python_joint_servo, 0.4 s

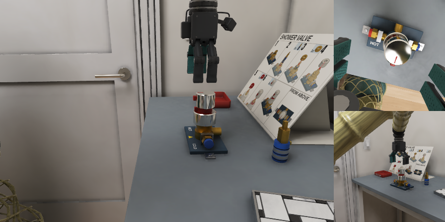R joints 149 45 30 95 -53 -78 48, 735 -398 168, -1 0 -100, -39 -92 0, 112. Torso joints 470. Base. Camera 428 -877 278, 39 86 -33, 91 -41 -1
arm.servo_j([2.597, 0.777, 0.517, 1.666, -0.918, -1.366, 0.843])
arm.gripper.move(0.112)
torso.move(0.470)
base.move(0.000, 0.000, 0.000)

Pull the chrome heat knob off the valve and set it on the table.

arm.servo_j([2.566, 0.798, 0.493, 1.675, -0.953, -1.305, 0.824])
arm.gripper.move(0.063)
